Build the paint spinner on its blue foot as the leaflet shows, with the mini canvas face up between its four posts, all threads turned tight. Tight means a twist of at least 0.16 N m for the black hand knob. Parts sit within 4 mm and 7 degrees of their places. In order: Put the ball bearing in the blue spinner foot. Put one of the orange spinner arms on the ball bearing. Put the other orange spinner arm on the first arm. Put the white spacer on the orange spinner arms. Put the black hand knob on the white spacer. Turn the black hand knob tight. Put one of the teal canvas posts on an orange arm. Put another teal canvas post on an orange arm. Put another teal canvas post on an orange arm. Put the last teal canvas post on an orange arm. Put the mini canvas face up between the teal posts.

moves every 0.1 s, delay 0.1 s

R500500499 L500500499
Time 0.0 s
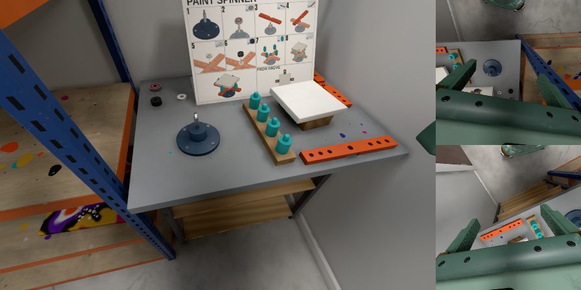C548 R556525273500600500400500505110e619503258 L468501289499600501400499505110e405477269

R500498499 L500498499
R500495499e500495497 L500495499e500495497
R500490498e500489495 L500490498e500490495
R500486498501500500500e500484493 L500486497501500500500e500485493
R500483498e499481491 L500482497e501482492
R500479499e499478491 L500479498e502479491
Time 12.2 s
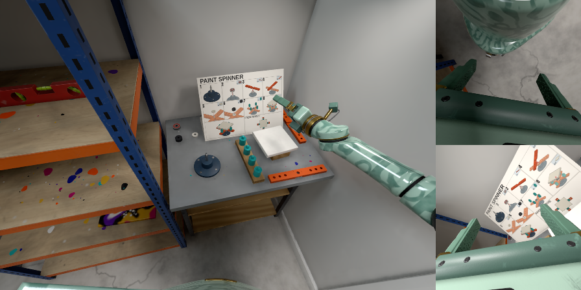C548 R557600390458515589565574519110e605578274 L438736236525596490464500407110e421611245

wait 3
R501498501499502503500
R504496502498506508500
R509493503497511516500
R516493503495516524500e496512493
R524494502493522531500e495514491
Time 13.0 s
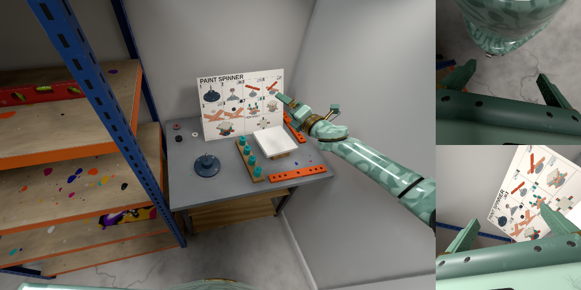C548 R559599391463513592557581512110e604579273 L438736236525596490464500407110e421611245

R533499499491527538500e494517488
R541507493489530544500
R547517485487534548500
R551528475485537550500e489523478
R550539463483538551500e490523475
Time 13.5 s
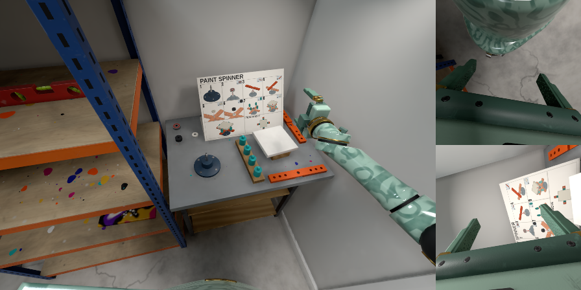C548 R576600389500518598489598482110e601588266 L438736236525596490464500407110e420611245

R546546452482539550500e490522473
R539550443481539547500e489522472
R532548437481538543500e489519471
R525545433482535538500e489517471
R518538434482532532500e490514472
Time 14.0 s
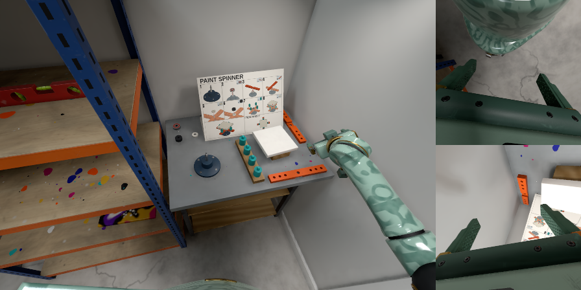C548 R598623364526561575411544495110e597599252 L438736236525596490464500407110e421611245

R513531437483528527500e492511475
R509523444486523521500e493508478
R507517454488519516500e494506482
R505512465491514511500
R503507477494509507500
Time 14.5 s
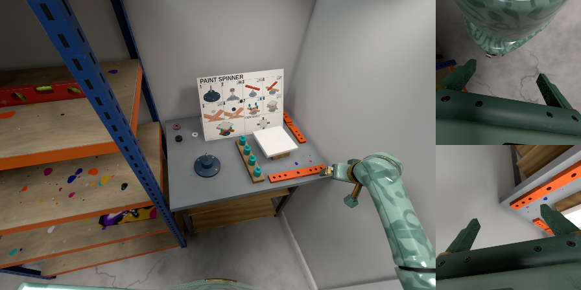C548 R605638335519588544405504532110e593604239 L438736236525596490464500407110e421611245

R501503489
R501500497498501501500
R500500499
hold
hold
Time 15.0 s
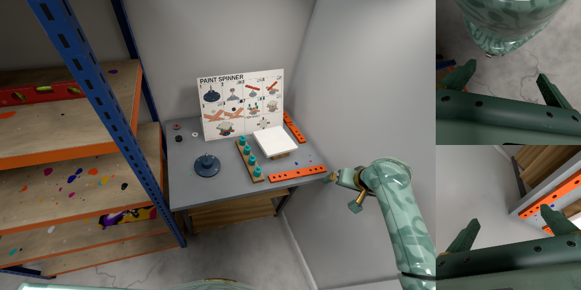C548 R606640328516591537408500540110e592605237 L438736236525596490464500407110e421611245

B501500503
B502499510
B505498519
B508497529
R500500501 B510497539
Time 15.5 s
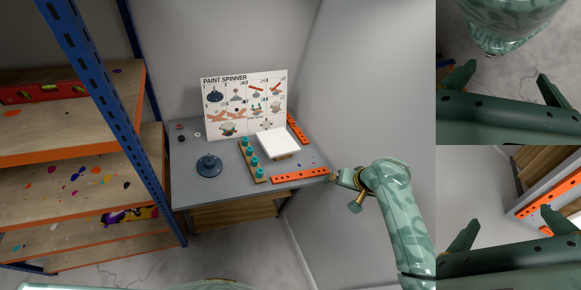C548 R606640328516591537408500540110e592605238 L438736236525596490464500407110e421611245

B512496548
B514495556
B516495564
B518495571
B520494576
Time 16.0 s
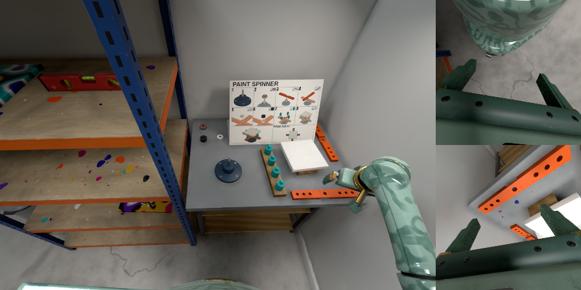C548 R606640329516591537408500540110e592605237 L438736236525596490464500407110e421611245

B521494580
B522494583
B522494584
B522493585
B522493585
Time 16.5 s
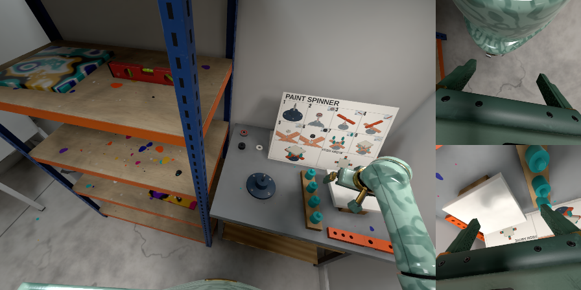C548 R606640329516591537408500540110e592605237 L438736236525596490464500407110e421611245

B521494583
B521494579
B520494575
B518495569
B516495563
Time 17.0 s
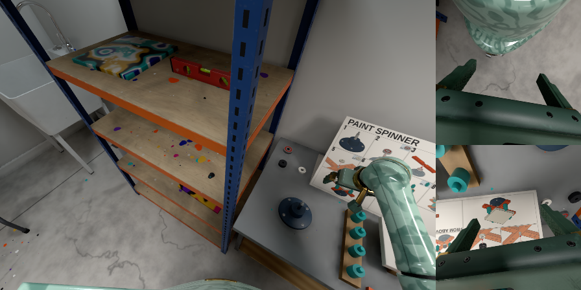C548 R606640328516591537408500540110e592605237 L438736236525596490464500407110e421611245

B514495555
B512496547
B510497538
B507498529
B505498519
